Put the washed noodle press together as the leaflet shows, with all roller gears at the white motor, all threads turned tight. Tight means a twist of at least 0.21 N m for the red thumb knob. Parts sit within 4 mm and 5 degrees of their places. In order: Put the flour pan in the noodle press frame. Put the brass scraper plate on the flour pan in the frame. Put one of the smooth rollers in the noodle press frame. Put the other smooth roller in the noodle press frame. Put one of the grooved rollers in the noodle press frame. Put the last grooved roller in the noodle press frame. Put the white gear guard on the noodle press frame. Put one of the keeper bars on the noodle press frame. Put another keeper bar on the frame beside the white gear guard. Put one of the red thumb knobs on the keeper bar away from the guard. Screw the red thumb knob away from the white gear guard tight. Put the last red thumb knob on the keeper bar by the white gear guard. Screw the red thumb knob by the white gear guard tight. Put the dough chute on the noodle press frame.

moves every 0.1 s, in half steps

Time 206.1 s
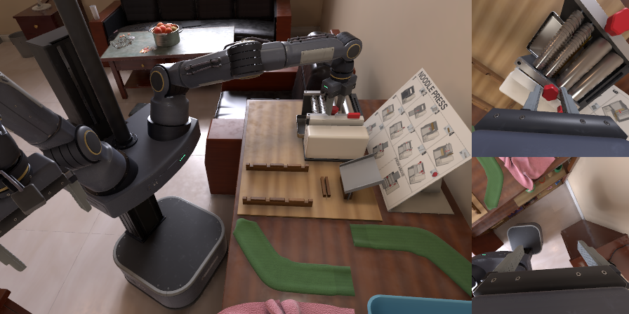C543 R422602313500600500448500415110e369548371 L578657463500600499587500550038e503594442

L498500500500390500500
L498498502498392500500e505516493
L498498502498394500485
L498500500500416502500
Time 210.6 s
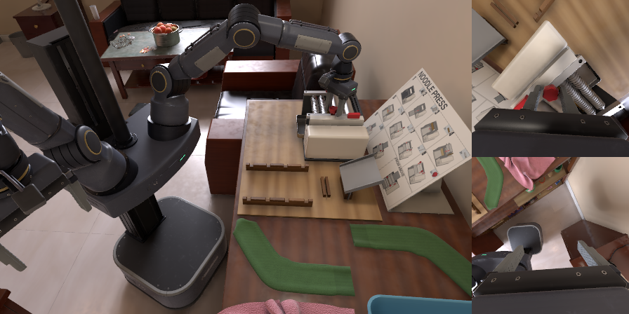C543 R422602313500600500448500415110e369548371 L578658463500600499442501582038e502579461

L498498500500430500500
L498500500500406500500
L498500502500396500500
L498498502500396502500e502514478
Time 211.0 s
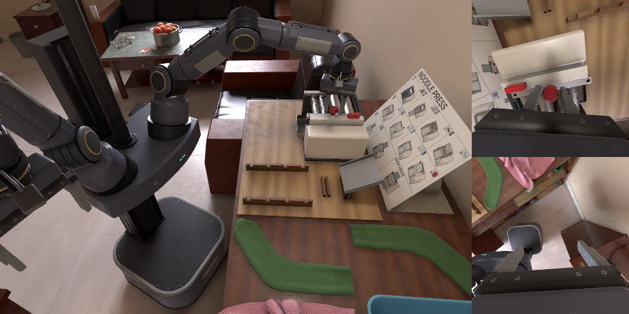C543 R422602313500600500448500415110e369548371 L578658463500600499408501540038e502580458

L498498500498396502500
L500498500500396500500
L498498502500394500500e502514480
L498498502500394502500
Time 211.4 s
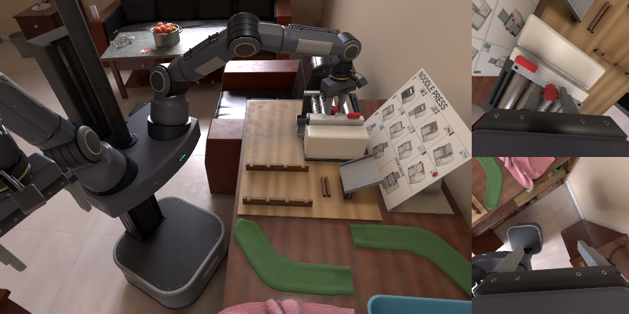C543 R422602313500600500448500415110e369548371 L578658463501600499412500453038e501582454

L498500500500396502500
L498498502500394500500e502516482
L498500500498396500500
L498500500498394502500
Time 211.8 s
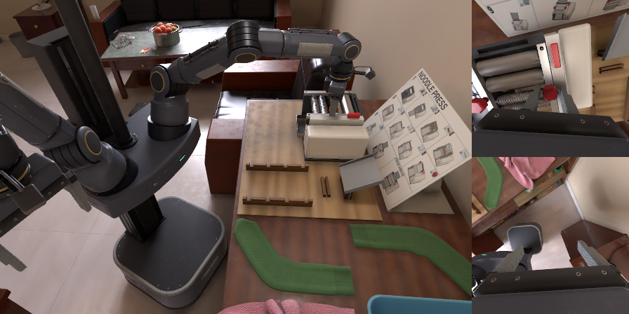C543 R422602313500600500448500415110e369548371 L578658463500600499471499404038e502585450

L498498502500396502500e503516484
L498498502500396502500
L498498500500394500500
L498500502500394500500e503516486
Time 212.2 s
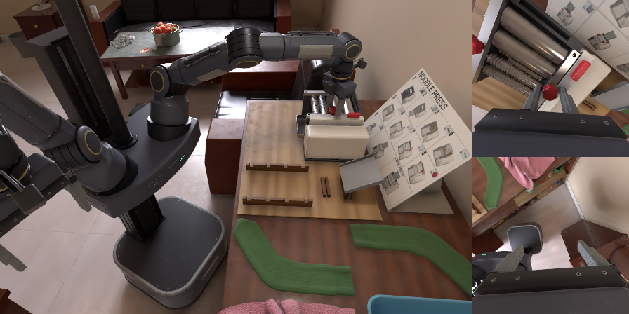C543 R422602313500600500448500415110e369548371 L578658463500600499548499412038e502588447

L498500502500394500500
L498498502498394502500
L498498500498394502500e505520490
L500500502500396500500
